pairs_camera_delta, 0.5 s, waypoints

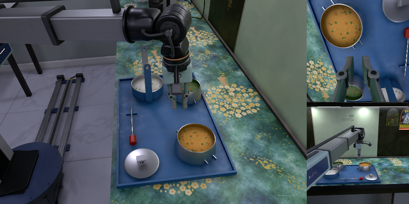R 73 2 641, 13 75 65, -99 7 11, 16. Camera 574, -4 -75 -66

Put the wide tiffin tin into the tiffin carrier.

position x=+94 y=+65 z=+23 rotation rx=-0.3 ry=-23.4 rz=-23.6
